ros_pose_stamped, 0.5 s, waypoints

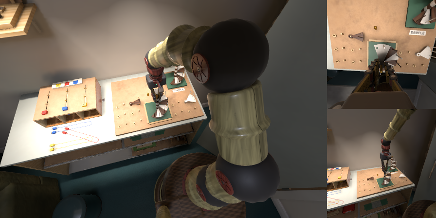R 523 125 184, 0 0 -100, 16 -99 0, 17. Camera 44 181 876, 49 -10 -86, -19 -98 0
pose: {position: {x: 0.5232, y: 0.1253, z: 0.1836}, orientation: {x: -0.997, y: -0.082, z: 0.000, w: 0.001}}
gripper: {position: 0.0170}

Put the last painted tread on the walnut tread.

pose: {position: {x: 0.5222, y: 0.1253, z: 0.1803}, orientation: {x: -0.997, y: -0.082, z: -0.001, w: 0.001}}
gripper: {position: 0.0002}
